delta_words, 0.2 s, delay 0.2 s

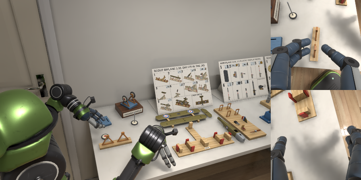R 151 644 639, 43 86 27, 14 23 -96, 126, tips 0 -75 146, 12 74 147, -12 74 147. L -153 576 733, 67 71 23, 32 0 -95, 23, tips 0 21 145, 12 -19 146, -12 -19 146. Base. Camera 728, 1 47 88, 100 -2 0

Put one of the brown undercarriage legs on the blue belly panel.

R right 0i500500500 L right 35 down 17 away 11 open 1t500500500i500500500m500500500 B500500500
